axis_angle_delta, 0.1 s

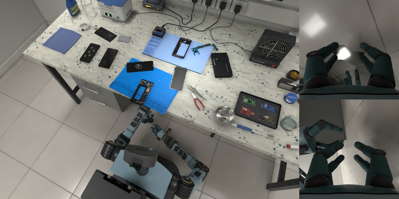R 437 128 101, 38 86 -35, -14 -32 -94, 23, tips 19 -20 131, 19 20 131, -19 20 131, -19 -20 131. L 488 225 112, 1 3 -100, 83 -56 0, 47, tips 19 32 131, 19 -32 131, -19 -38 132, -19 37 131. Camera -54 -164 1662, 41 25 -88, 44 -90 -6

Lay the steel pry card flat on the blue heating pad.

right position: 0.6 1.5 -0.1; gripper: 2.2; thumb: 0.0 0.0 0.1; index: 0.0 -0.1 0.0; middle: 0.0 0.0 0.0; ring: 0.0 0.1 0.0
left gripper: 4.8; thumb: 0.0 0.0 0.0; index: 0.0 0.0 0.0; middle: 0.0 4.5 -1.5; ring: 0.0 -4.3 -1.5
